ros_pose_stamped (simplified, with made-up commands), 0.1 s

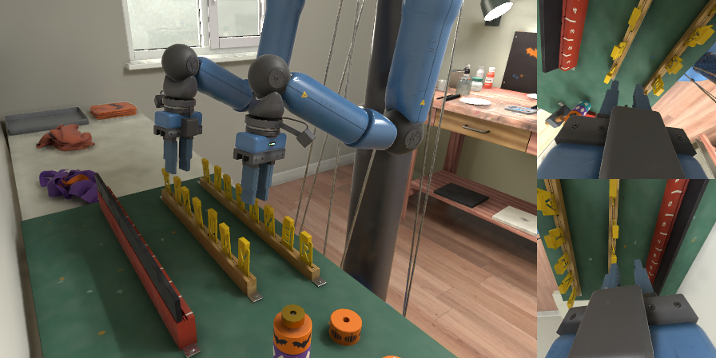R 493 -70 173, 14 5 -99, 94 29 15, 28. L 421 141 171, 16 4 -99, -94 -28 -17, 28. Base. Camera 773 703 515, -51 -75 -42, -83 56 1
right_pose: {position: {x: 0.4934, y: -0.0700, z: 0.1728}, orientation: {x: 0.591, y: 0.803, z: 0.060, w: 0.043}}
right_gripper: {position: 0.0281}
left_pose: {position: {x: 0.4212, y: 0.1409, z: 0.1710}, orientation: {x: -0.798, y: 0.596, z: -0.054, w: 0.066}}
left_gripper: {position: 0.0284}
base: {forward: 0.0000, left: 0.0000, turn_left: 0.000}

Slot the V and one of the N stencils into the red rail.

right_pose: {position: {x: 0.4525, y: -0.1017, z: 0.1658}, orientation: {x: 0.619, y: 0.782, z: 0.059, w: 0.039}}
left_pose: {position: {x: 0.3908, y: 0.1154, z: 0.1598}, orientation: {x: -0.775, y: 0.628, z: -0.051, w: 0.046}}
